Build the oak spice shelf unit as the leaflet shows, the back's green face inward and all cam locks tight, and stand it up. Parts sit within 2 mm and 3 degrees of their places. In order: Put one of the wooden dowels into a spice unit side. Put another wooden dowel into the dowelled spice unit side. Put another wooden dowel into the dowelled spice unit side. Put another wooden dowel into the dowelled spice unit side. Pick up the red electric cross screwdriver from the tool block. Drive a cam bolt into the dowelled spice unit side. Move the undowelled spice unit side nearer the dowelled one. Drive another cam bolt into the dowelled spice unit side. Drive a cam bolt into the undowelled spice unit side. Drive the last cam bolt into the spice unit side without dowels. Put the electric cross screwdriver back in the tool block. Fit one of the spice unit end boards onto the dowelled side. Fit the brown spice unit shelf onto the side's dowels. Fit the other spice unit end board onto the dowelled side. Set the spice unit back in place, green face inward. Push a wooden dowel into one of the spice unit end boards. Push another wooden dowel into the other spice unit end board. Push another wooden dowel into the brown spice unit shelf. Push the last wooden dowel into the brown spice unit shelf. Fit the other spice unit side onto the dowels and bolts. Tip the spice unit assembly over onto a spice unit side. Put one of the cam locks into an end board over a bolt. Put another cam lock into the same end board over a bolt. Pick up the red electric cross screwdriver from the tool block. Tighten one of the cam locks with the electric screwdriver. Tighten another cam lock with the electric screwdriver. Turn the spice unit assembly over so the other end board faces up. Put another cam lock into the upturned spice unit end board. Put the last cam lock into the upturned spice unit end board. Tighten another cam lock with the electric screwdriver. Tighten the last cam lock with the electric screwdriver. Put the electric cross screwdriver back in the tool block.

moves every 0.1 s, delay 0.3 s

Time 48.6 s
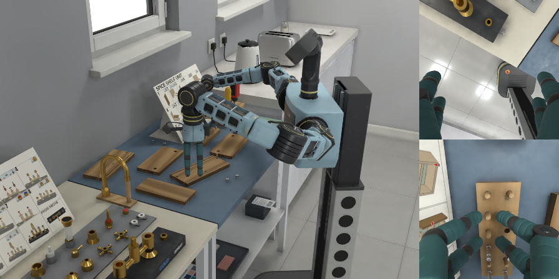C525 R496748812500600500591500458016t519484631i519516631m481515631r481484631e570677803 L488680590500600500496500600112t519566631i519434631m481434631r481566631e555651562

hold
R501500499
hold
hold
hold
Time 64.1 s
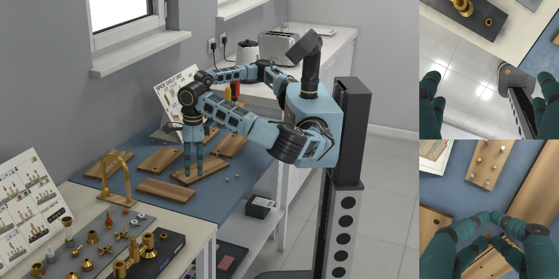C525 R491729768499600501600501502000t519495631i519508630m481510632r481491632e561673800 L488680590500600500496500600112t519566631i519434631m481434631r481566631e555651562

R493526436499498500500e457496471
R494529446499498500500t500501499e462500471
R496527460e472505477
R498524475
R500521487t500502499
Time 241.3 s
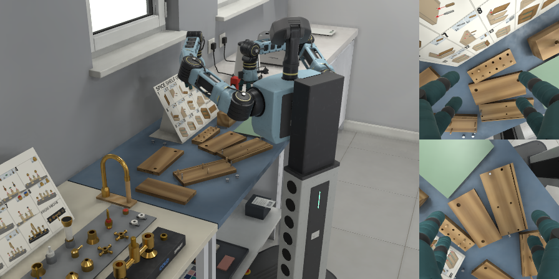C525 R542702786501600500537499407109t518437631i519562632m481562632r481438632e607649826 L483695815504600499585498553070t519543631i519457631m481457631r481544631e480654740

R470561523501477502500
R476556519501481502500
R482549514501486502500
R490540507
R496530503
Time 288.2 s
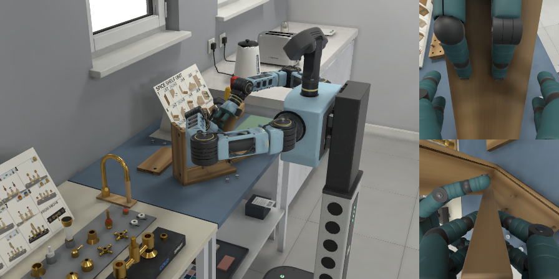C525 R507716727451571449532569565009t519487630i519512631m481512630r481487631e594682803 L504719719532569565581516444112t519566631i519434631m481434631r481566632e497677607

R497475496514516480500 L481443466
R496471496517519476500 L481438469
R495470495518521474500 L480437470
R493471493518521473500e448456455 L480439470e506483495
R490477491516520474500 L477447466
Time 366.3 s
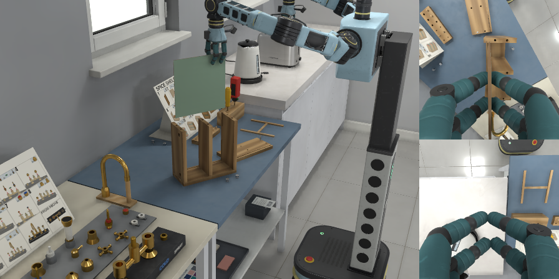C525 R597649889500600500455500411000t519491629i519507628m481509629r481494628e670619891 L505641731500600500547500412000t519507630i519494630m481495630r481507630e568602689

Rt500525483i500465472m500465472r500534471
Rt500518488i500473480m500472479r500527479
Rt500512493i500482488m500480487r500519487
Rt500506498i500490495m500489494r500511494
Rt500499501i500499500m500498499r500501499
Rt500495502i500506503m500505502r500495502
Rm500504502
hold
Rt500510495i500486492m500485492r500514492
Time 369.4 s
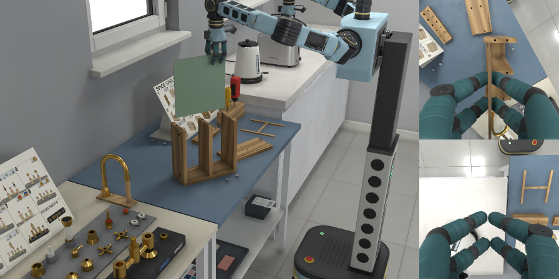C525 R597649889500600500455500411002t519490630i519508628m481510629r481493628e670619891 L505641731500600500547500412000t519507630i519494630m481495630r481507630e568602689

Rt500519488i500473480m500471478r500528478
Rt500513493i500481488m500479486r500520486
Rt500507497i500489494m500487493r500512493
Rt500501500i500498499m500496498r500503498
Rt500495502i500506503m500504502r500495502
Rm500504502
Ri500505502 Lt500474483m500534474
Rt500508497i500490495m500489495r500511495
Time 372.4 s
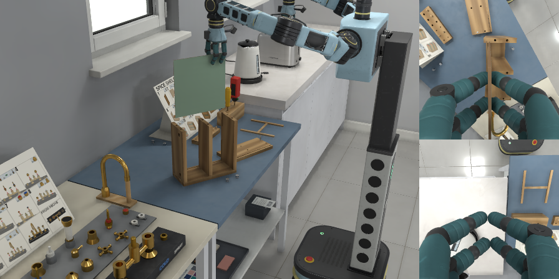C525 R597649889500600500455500411002t519490629i519507628m481510629r481493628e670619891 L505641731500600500547500412000t519507630i519494630m481495630r481507630e568602689

Rt500517490i500475482m500474481r500525481
Rt500511495i500484490m500482489r500517489
Rt500505498i500493496m500490495r500508495
Rt500498501i500502501m500500501r500499500
Rt500496502i500506503m500504502r500495502
Rt500496502r500496502
Rt500501500i500499500m500497499r500502500
Rt500514492i500480488m500480487r500520488
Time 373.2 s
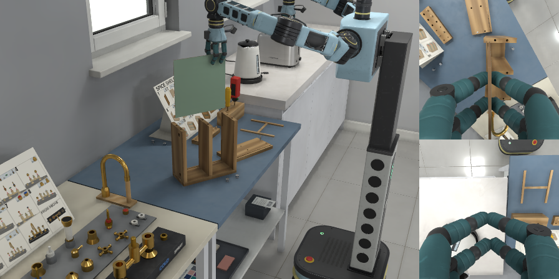C525 R597649889500600500455500411000t519493628i519505626m481507628r481496627e670619891 L505641731500600500547500412000t519507630i519494630m481495630r481507630e568602689

Rt500524485i500467475m500466474r500533474
Rt500522485i500469474m500468473r500532473
Rt500516491i500477483m500475482r500525482
Rt500510495i500485490m500483489r500517489
Rt500504498i500493496m500491495r500508495
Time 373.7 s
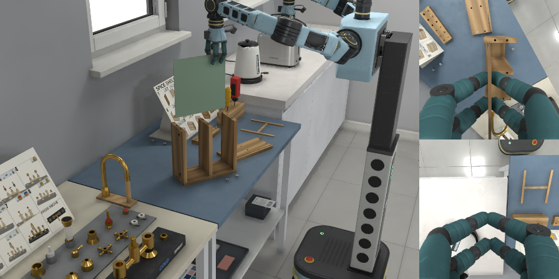C525 R597649889500600500455500411000t519493627i519504626m481507627r481496626e670619891 L505641731500600500547500412000t519507630i519494630m481495630r481507630e568602689

Rt500497501i500503501m500501500r500499500
Rt500495503i500507503m500504503r500495503
Rt500495502m500504502
Rt500503499i500496499m500496498r500504498
Rt500516492i500478487m500478486r500522486
Rt500526484i500465473m500465473r500534472
Rt500522486i500470476m500468475r500531475
Rt500515491i500478484m500476483r500523483
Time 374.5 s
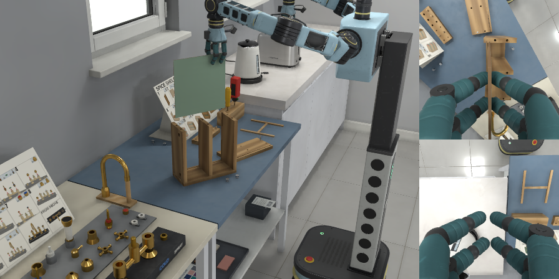C525 R597649889500600500455500411000t519491629i519507628m481508628r481494627e670619891 L505641731500600500547500412000t519507630i519494630m481495630r481507630e568602689

Rt500509495i500486491m500484490r500515490
Rt500503499i500495497m500493497r500507497
Rt500496502i500504502m500503502r500497502
Rt500495503i500507503m500505503r500495503
Rt500496502m500504502r500496502
Rt500504498i500496498m500494497r500506497
Rt500517491i500478487m500476486r500523486
Rt500526483i500465473m500464472r500535472
Rt500520487i500471478m500469476r500530476
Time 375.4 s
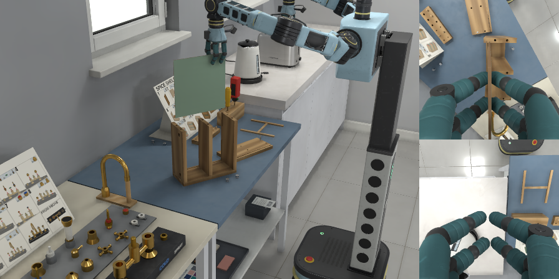C525 R597649889500600500455500411004t519489630i519509628m481510629r481493629e670619891 L505641731500600500547500412000t519507630i519494630m481495630r481507630e568602689

Rt500514492i500480486m500477484r500522484
Rt500507497i500488493m500485492r500514492
Rt500501500i500497499m500495498r500505498
Rt500495503i500506503m500504502r500496502
Rt500495502
Rr500497501
Rt500510495i500487493m500485492r500514492
Rt500522487i500471480m500470479r500529479
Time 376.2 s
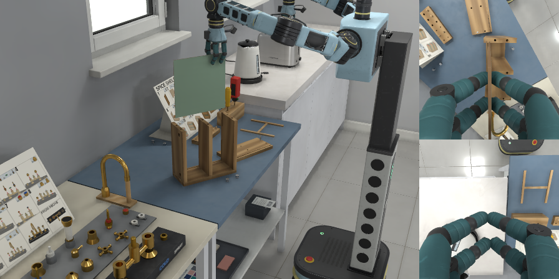C525 R597649889500600500455500411000t519491629i519506628m481509629r481494628e670619891 L505641731500600500547500412000t519507630i519494630m481495630r481507630e568602689

Rt500526484i500466473m500466472r500533472
Rt500520488i500472479m500470477r500529477
Rt500513493i500480487m500478485r500521485
Rt500507497i500488493m500486492r500513492
Rt500501500i500497499m500496498r500504498
Rt500495502i500506503m500505502r500495502
Rm500504502
Ri500505502
Rt500507497i500490495m500488495r500511495
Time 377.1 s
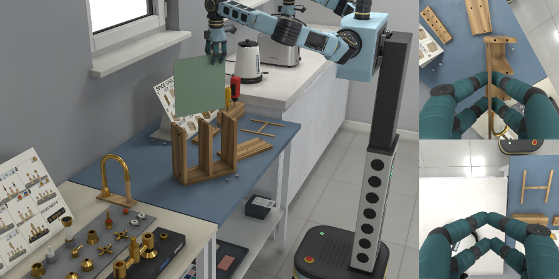C525 R597649889500600500455500411000t519492628i519504627m481508628r481496627e670619891 L505641731500600500547500412000t519507630i519494630m481495630r481507630e568602689

Rt500519489i500474482m500472482r500527482
Rt500526484i500465472m500464472r500535472
Rt500520488i500473479m500470477r500529477
Rt500513493i500481487m500478485r500521485
Rt500507497i500489494m500486492r500513493
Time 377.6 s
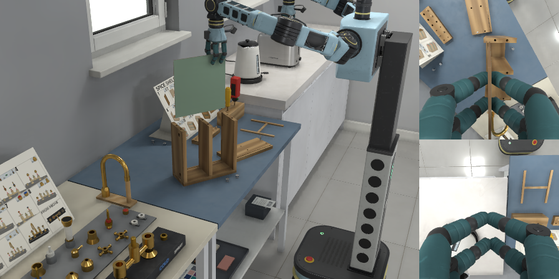C525 R597649889500600500455500411000t519494627i519503626m481506628r481497627e670619891 L505641731500600500547500412000t519507630i519494630m481495630r481507630e568602689

Rt500501500i500498499m500495497r500504498
Rt500495502i500506503m500504501r500495502
Rt500495502
hold
Rt500511495i500485492m500484492r500515491
Rt500523487i500470479m500469479r500530478
Rt500526484i500466473m500466473r500534472 Lt500475484i500532478
Rt500518489i500475481m500473480r500526480
Rt500512494i500483489m500481488r500518488
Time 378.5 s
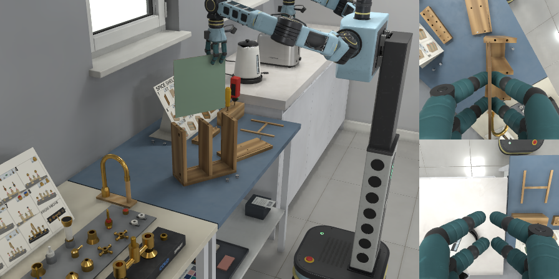C525 R597649889500600500455500411000t519490629i519507628m481508628r481494627e670619891 L505641731500600500547500412000t519507630i519494630m481495630r481507630e568602689

Rt500505497i500492495m500490494r500510494
Rt500499501i500501500m500499500r500501500
Rt500495502i500506502m500504502r500495502
Rm500504502
Rt500499501i500501501m500499500r500501500
Rt500513493i500482490m500481489r500519489
Rt500524486i500468477m500467476r500532476
Rt500523484i500468474m500467473r500532473
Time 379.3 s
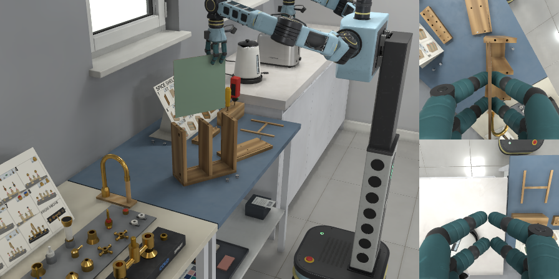C525 R597649889500600500455500411002t519490629i519508628m481510629r481493628e670619891 L505641731500600500547500412000t519507630i519494630m481495630r481507630e568602689

Rt500518489i500475481m500473479r500526479
Rt500512494i500484489m500481487r500518488
Rt500505498i500492495m500489494r500510494
Rt500499501i500501501m500499500r500501500
Rt500495502i500507503m500504502r500495502
Rt500495502
hold
Rt500510495i500487492m500485492r500514492
Rt500522487i500471480m500470479r500529480
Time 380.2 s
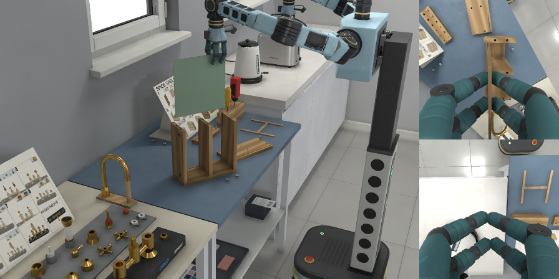C525 R597649889500600500455500411000t519491629i519506627m481509628r481495627e670619891 L505641731500600500547500412000t519507630i519494630m481495630r481507630e568602689

Rt500526483i500465473m500466472r500534473
Rt500519488i500473480m500471478r500528478
Rt500513493i500482488m500479486r500520486
Rt500507497i500490495m500487493r500511493
Rt500500501i500499500m500496498r500503499
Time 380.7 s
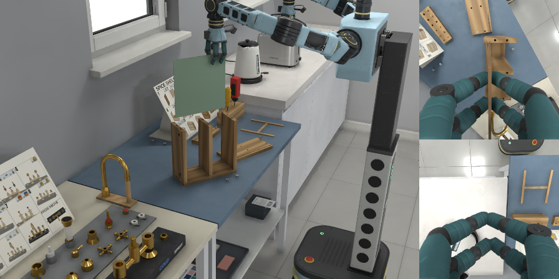C525 R597649889500600500455500411000t519493628i519504626m481507627r481496626e670619891 L505641731500600500547500412000t519507630i519494630m481495630r481507630e568602689

Rt500495503i500507504m500504503r500495503
Rm500504502
Ri500505502
Rt500508496i500490495m500488494r500511494
Rt499520489i500473483m500472482r500527482
Rt499526483i500465472m500465472r500534471
Rt500518489i500474481m500472479r500527479
Rt500512493i500482488m500480487r500519487
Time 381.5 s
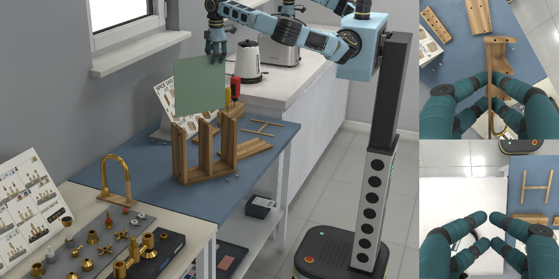C525 R597649889500600500455500411000t519493629i519505627m481507628r481495627e670619891 L505641731500600500547500412000t519507630i519494630m481495630r481507630e568602689

Rt500506497i500491495m500489494r500510494
Rt500499500i500500501m500498499r500501499
Rt500495502i500506503m500504502r500495502
Ri500506502m500504502
Rt500499501i500503501m500501501r500499501
Rt500512494i500484490m500483490r500517490
Rt500523487i500469478m500468477r500532477
Rt500524485i500468474m500467473r500533473
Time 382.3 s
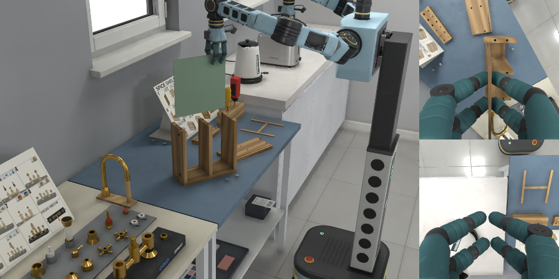C525 R597649889500600500455500411003t519489630i519508628m481510629r481493628e670619891 L505641731500600500547500412000t519507630i519494630m481495630r481507630e568602689

Rt500518489i500475481m500472479r500527479
Rt500512493i500483488m500480486r500519486
Rt500506497i500491494m500488493r500511493
Rt500499501i500500499m500497499r500502499
Rt500495502i500507503m500504502r500495502
Rt500495502r500495502
hold
Rt500510495i500487493m500485492r500514492
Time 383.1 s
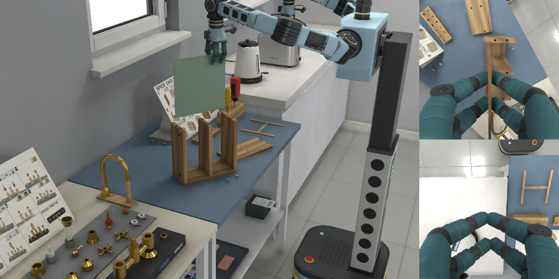C525 R597649889500600500455500411000t519492628i519505626m481508628r481496627e670619891 L505641731500600500547500412000t519507630i519494630m481495630r481507630e568602689

Rt500522488i500471481m500470480r500530480
Rt500526483i500465473m500466472r500534472
Rt500519488i500473479m500471477r500529477
Rt500513493i500481487m500478485r500521486
Rt500507497i500489494m500486492r500512493
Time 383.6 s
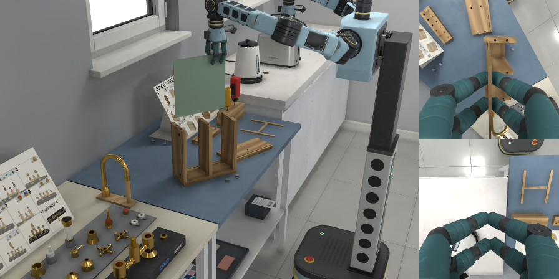C525 R597649889500600500455500411000t519494627i519504626m481506627r481497626e670619891 L505641731500600500547500412000t519507630i519494630m481495630r481507630e568602689

Rt500501500i500498499m500496498r500504498
Rt500495502i500507503m500504502r500495502
Rt500495502m500504502r500495502
hold
Rt500507497i500491496m500490495r500509496
Rt500519490i500475484m500474483r500526484
Rt500527484i500465473m500464472r500536472
Rt500519489i500473481m500471479r500529479
Rt500513493i500482488m500479486r500520486
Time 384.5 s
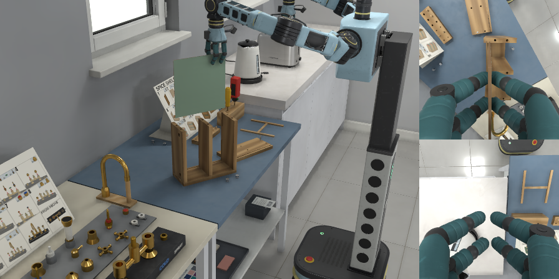C525 R597649889500600500455500411002t519489629i519508628m481509629r481493628e670619891 L505641731500600500547500412000t519507630i519494630m481495630r481507630e568602689

Rt500506497i500490495m500487493r500512493
Rt500500501i500499500m500496499r500503499 L502500500
Rt500495502i500506503m500504502r500496502 L501503504499500502500
Rr500496502 L500508508498499504500
Rt500497501 L499511509497499505500e499499504
Rt500509496i500488494m500487493r500512493 L500512508498500505500e499499503
Rt500521489i500472482m500471481r500528481 L501511505
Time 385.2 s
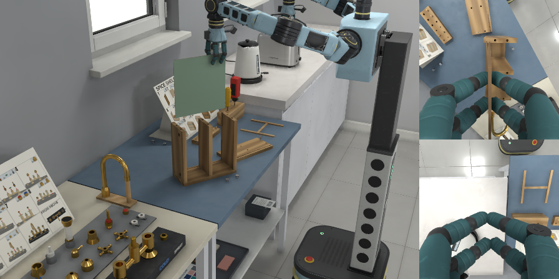C525 R597649889500600500455500411000t519491629i519505627m481508628r481495628e670619891 L505642732500600500547500412000t519507630i519494630m481495630r481507630e568602689

Rt500526484i500466473m500465472r500534472 L503509503499500502500
Rt500518489i500475481m500473480r500527480 L505506501
Rt500512494i500483489m500481488r500518488 L507504501
Rt500505497i500492495m500489494r500510494 L507502501
Rt500499501i500501501m500499500r500501500 L506501500
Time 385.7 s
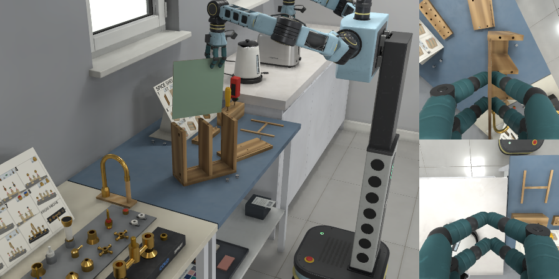C525 R597649889500600500455500411000t519494628i519503626m481506627r481497627e670620891 L505647735494600497547500412000t519507630i519494630m481495630r481507630e568602689

Rt500495502i500506503m500504502r500495502 L505500499
L504500498
Rt500501499i500499499m500498498r500502498 L504501498
Rt500514493i500481488m500480488r500520488
Rt500525484i500467474m500467474r500533474 L504501500
